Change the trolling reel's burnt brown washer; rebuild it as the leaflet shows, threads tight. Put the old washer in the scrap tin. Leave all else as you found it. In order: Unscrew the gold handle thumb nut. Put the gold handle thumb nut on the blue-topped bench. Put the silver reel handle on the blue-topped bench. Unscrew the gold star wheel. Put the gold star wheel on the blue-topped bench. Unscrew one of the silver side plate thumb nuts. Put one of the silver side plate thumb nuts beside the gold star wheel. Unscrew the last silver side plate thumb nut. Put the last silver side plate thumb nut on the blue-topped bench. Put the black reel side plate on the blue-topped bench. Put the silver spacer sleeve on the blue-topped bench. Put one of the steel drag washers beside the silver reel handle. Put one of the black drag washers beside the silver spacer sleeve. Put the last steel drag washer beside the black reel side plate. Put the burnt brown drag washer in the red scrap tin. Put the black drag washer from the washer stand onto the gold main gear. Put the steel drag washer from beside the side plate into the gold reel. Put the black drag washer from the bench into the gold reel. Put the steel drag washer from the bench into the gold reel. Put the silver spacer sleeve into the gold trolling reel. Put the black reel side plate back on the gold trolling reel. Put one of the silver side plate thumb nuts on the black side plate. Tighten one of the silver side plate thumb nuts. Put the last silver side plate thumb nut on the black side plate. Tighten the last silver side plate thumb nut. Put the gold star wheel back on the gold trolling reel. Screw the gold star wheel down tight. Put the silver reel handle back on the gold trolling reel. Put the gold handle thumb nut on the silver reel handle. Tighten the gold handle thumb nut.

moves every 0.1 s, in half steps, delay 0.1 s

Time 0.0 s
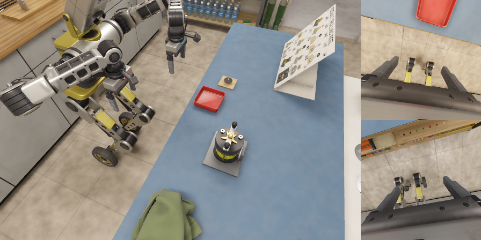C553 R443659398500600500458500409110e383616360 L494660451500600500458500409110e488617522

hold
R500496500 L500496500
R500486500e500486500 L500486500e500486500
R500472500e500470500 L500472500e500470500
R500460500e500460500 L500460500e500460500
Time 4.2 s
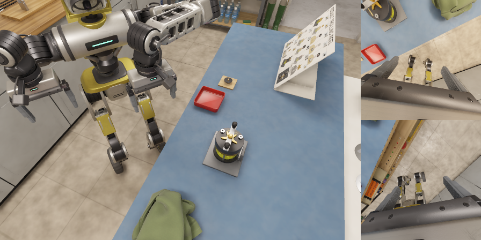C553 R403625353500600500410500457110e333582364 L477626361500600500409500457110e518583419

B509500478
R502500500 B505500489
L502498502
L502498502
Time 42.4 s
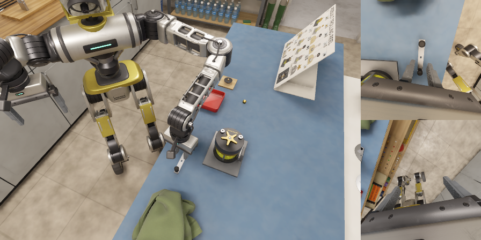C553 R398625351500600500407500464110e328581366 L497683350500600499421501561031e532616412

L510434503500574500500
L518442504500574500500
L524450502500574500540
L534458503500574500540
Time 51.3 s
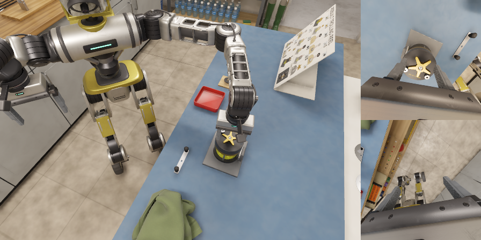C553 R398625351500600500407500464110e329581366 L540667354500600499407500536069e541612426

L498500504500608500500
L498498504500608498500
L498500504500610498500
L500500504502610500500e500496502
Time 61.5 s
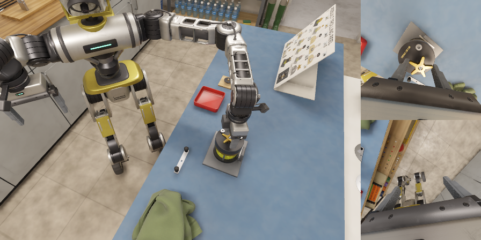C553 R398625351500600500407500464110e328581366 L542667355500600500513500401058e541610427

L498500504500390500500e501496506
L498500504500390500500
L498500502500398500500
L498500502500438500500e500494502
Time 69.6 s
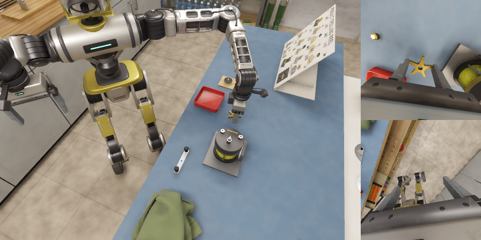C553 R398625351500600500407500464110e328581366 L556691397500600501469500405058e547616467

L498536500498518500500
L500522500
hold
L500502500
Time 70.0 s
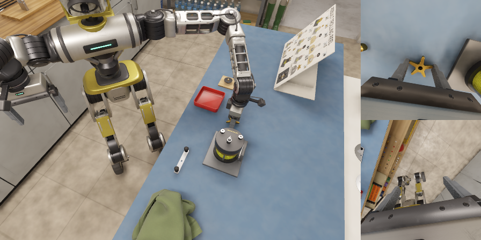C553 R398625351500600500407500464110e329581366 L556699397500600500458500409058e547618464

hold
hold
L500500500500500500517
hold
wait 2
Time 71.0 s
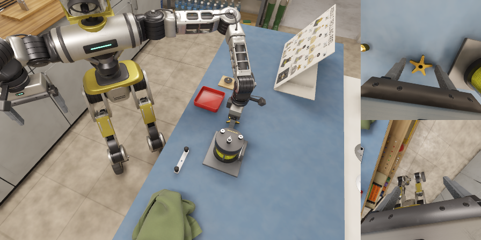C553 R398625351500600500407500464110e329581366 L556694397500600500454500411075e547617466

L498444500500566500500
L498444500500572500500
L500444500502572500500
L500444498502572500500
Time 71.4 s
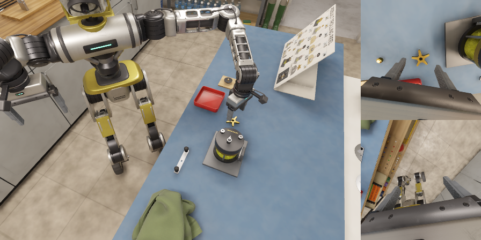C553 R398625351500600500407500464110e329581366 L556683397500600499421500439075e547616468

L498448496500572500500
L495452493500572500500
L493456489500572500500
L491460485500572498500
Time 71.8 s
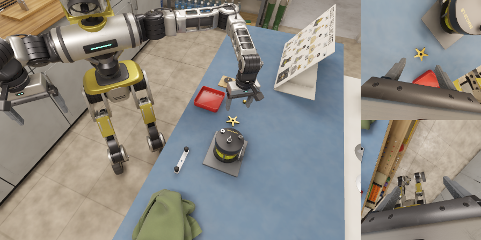C553 R398625351500600500407500464110e329581366 L555672396500600500400500490075e547615468

L490464481500572498460e500486480
L486468479502572500460e502486478
L484472474502572500460e500486474
L482478472500572500488
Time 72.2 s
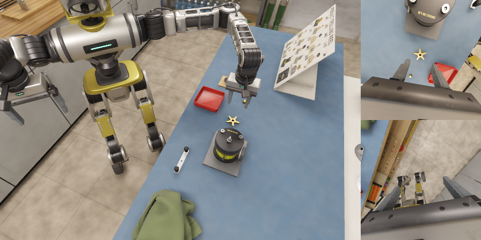C553 R398625351500600500407500464110e329581366 L553663392500600500411500545039e547612464

L479482468500572500500
L477486464500572500500
L476490460500572500500
L474494455500572500500
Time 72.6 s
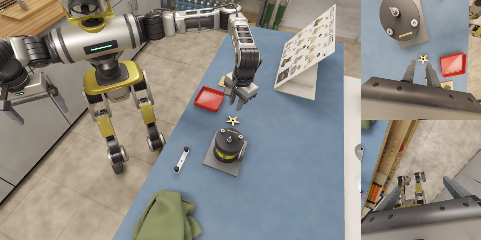C553 R398625351500600500407500464110e329582366 L548659385500600500448500585027e547610457

L470498453500572500500
L470500453500572500500
L470500453500572500500
L470500453500570500500e490490453
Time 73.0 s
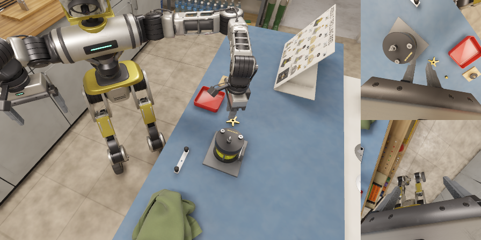C553 R398625351500600500407500464110e329582366 L542658375500600500501500600027e546609447

L476500460500558500500e491492463
L483500470498542500500e493494471
L491502485498524500500
L496500496500510500500
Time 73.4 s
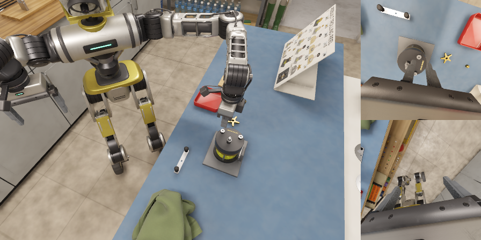C553 R398625351500600500407500464110e329581366 L537658366500600500544500590027e544607438

hold
hold
hold
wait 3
L500520500
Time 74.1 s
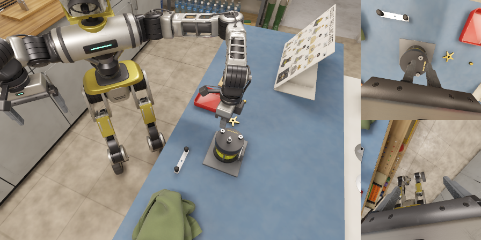C553 R398625351500600500407500464110e329581366 L536658366500600500548500588027e544607437

L502542500
L502552500
L500550500
L500536500
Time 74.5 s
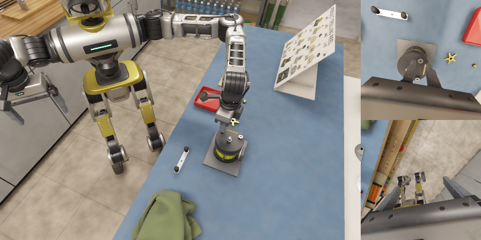C553 R398625351500600500407500464110e329581366 L536666366500600500548500588027e545610437

L500522500
L500510500
hold
hold
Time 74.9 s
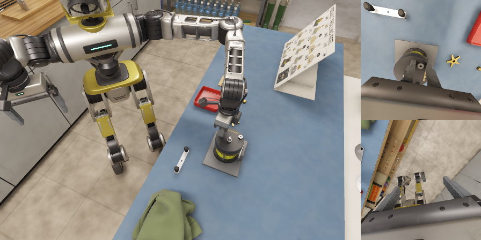C553 R398625351500600500407500464110e329581366 L536671366500600500548500588027e545612437

L500500500500500500473
hold
hold
hold
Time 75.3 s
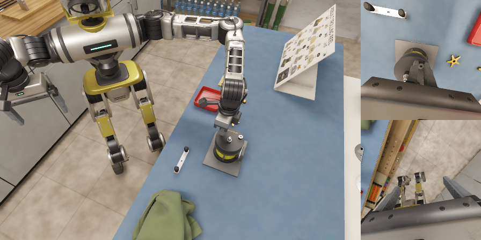C553 R398625351500600500407500464110e329581366 L536671366500600500548500588014e545612437

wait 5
L500500502
hold
hold
L500500502500452500500
L500500502500402500500e500492502
L500500502500386500500
L500500502500386500500
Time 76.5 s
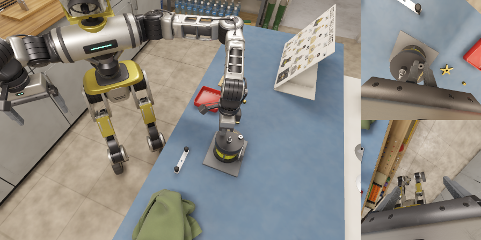C553 R398625351500600500407500464110e329581366 L536671366500600500503500600014e545611437

L500500502500386500500
L500500502500386500500
L500500502500386500500e500492502
L500500502500386500500
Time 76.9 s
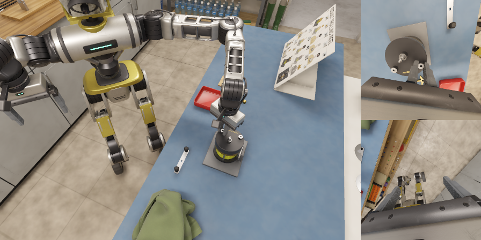C553 R398625351500600500407500464110e329581366 L536671366500600500425500566014e545612437

L500500502500386500500
L500500502500386500500
L500500502500386500500e500496500
L500500502500386500500
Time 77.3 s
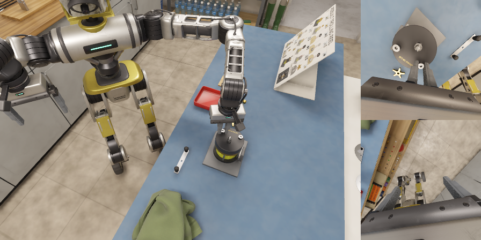C553 R398625351500600500407500464110e329581366 L536671366500600500401500485014e545611437

L500500500500386500500
L500500500500386500500e500496502
L500500500500386500500
L500500500500386500500
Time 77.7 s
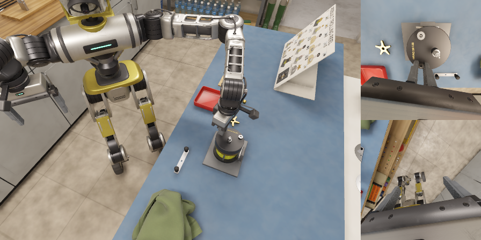C553 R398625351500600500407500464110e329581366 L536671366500600500448500414014e545610437

L500500500500386500500
L502500500500386500500e500496502
L502500502500386500500
L502500502500386500500e500492502
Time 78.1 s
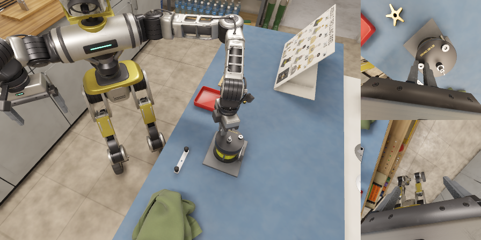C553 R398625351500600500407500464110e329581366 L536671366500600500532500405014e545610437

L502500502500386500500
L502500502500394500500
L502500502500434500500
hold
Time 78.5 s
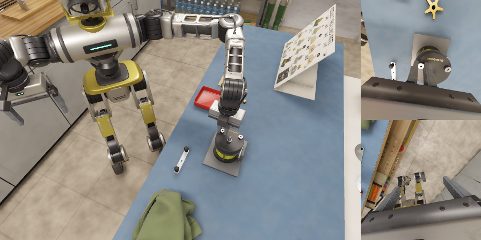C553 R398625350500600500407500464110e329581366 L536671366500600500590500457014e544610437

hold
hold
L502500502500500500510
L502500502500500500508
hold
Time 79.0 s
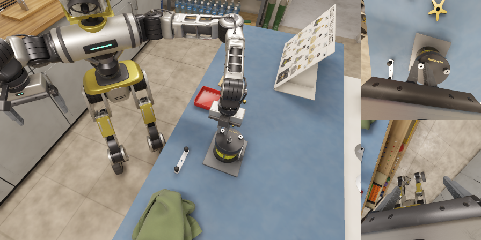C553 R398625351500600500407500464110e329581366 L536671366500600500592500461019e545610437

hold
L498500498500526500500
L498500500500572500500
L500500500500600500500e500496502
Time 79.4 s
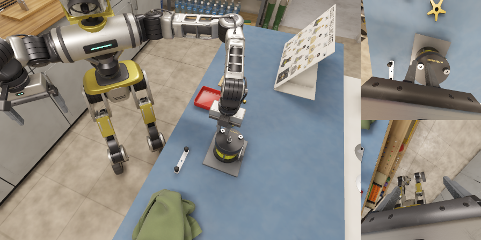C553 R398625351500600500407500464110e329581366 L536671366500600500589500454022e545610437

L500500500500608500500
L500498500500610500500
L500500500500610500500
L500500500500610500500e500500500
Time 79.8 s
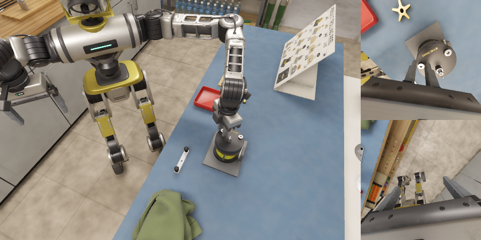C553 R398625351500600500407500464110e329581366 L536671366500600500528500404022e545610437

L500500500500610498500
L500500500500610500500
L500502502500610500500e500498500
L500500500500610500500
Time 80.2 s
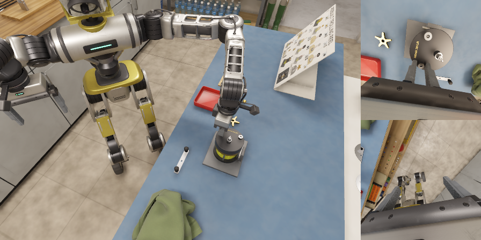C553 R398625351500600500407500464110e329581366 L536671366500600500439500421022e545610438

L500498500500610500500
L502500500500610500500
L502500500500610500500
L500502502500610498500e500498500
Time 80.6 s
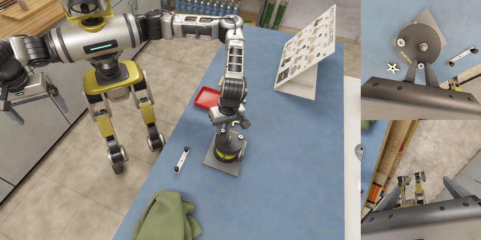C553 R398625351500600500407500464110e329581366 L536671366500600499401500483022e545611438

L500500500500610498500
L500498500500610500500
L500500500502610500500e500502500
L500500500500610500500
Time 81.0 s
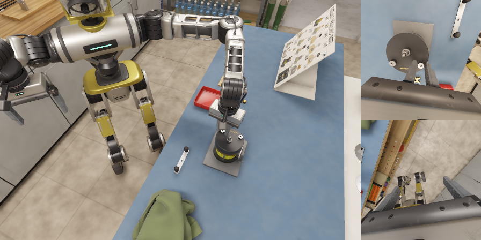C553 R398625351500600500407500464110e329581366 L536671366500600500422500563022e545612438

L500500498500610500500
L500502500500610500500e500500502
L500500498500610500500
L500498500500610500500
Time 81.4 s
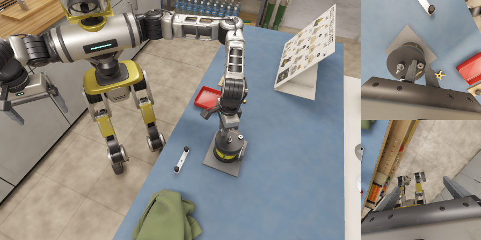C553 R398625351500600500407500464110e328581366 L536671366500600500495500600022e545612438

L500500500500610500500e500494502
L500502500500610500500
L498500498500610500500
L500500500500586500500
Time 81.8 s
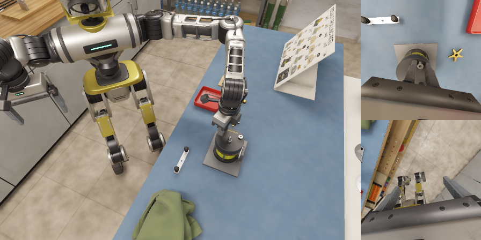C553 R398625351500600500407500464110e329581366 L536671366500600500572500570022e545612437

L500500500498540500500
hold
L500500500500500500500
hold
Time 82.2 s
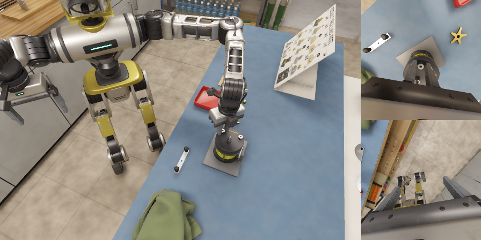C553 R398625351500600500407500464110e329581366 L536671366500600500593500537022e545612438

L500500500500500500487
hold
hold
hold
L502500500500474500500
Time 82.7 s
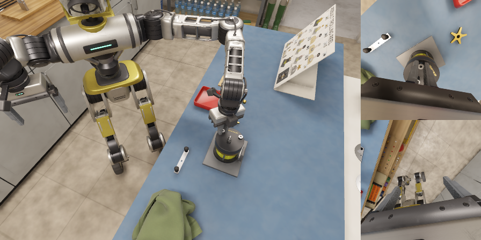C553 R398625351500600500407500464110e329581366 L536671366500600500593500537014e545612438

L502500500500430500500
L502500500500400500500e500494502
L502500500500390500500
L502500500500390500500
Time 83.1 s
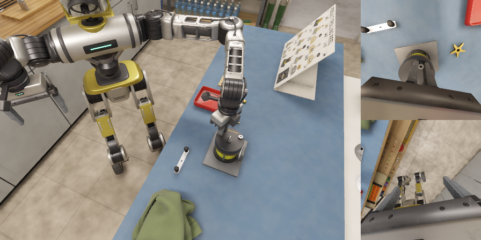C553 R398625351500600500407500464110e329581366 L536671366500600500567500574014e545612438

L502500502500390500500
L502500502500390500500e500496500
L502500502500390500500
L502500502500390500500
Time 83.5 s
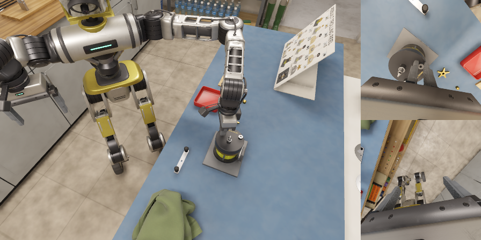C553 R398625350500600500407500464110e329581366 L536671366500600500489500599014e545612438

L502500502500390500500e500492502
L502500502500390500500
L502500502500390500500
L502500504500388500500
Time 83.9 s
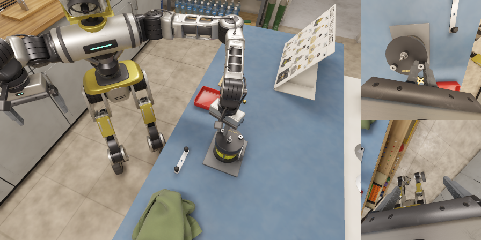C553 R398625351500600500407500464110e329581366 L536671366500600499413501549014e545611438

L500500504500388502500e500496500
L500500504502390502500
L500500504502390500500
L500500502502390500500
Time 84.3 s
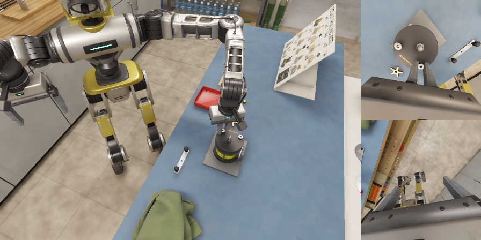C553 R398625350500600500407500464110e329581366 L536671366500600499403500477014e545611438

L500500502500390502500e500492502
L500500502500390500500
L500500502500390500500
L500500502500390500500
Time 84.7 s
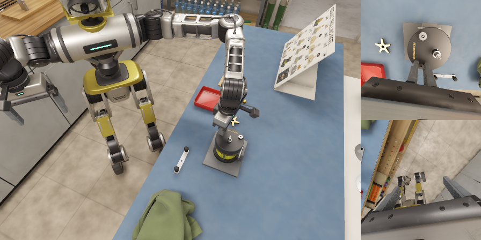C553 R398625351500600500407500464110e329581366 L536671366501600499453500412014e545610437

L500500502500390502500
L500500502500390502500e500494502
L500500500500390500500
L500500500500390500500
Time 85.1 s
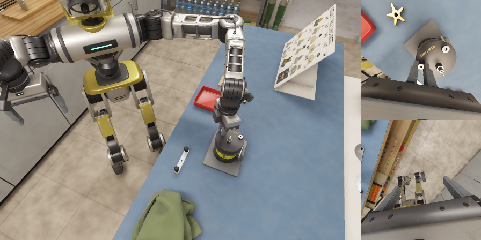C553 R398625351500600500407500464110e329581366 L536671366500600499535500406014e545610437

L500500500500390500500
L500500500500416500500e500494502
L500500500500460500500
hold
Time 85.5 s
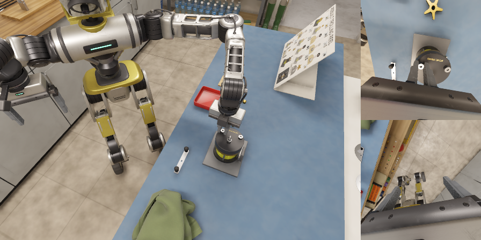C553 R398625351500600500407500464110e329581366 L536671366500600500590500457014e545610437

hold
L500500500500500500510
L500500500500500500508
hold
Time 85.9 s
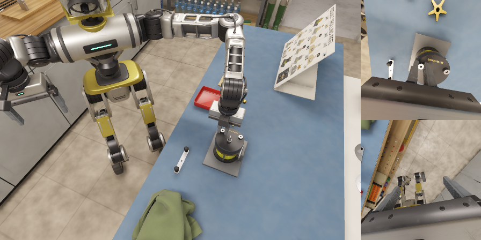C553 R398625351500600500407500464110e329581366 L536671366500600500592500461024e545609437

hold
L500500500500508500500
L500500500500548500500
L500500500500590500500
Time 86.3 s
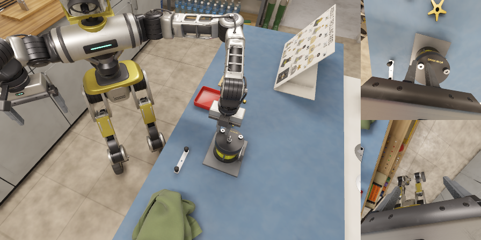C553 R398625351500600500407500464110e329581366 L536671366500600500591500459022e544609437

L500500500500608500500
L500500500500610500500e500496502
L500500500500612500500
L498500500500612500500
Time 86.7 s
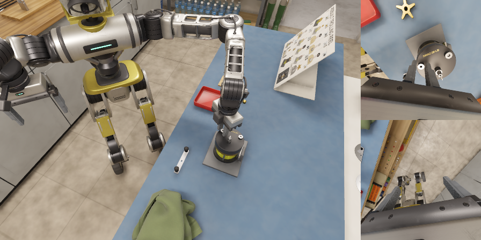C553 R398625351500600500407500464110e329581366 L536671366500600500538500407022e545610438

L500500502500612500500
L502500502500612498500e500498500
L500500500500610498500
L498500498500610500500
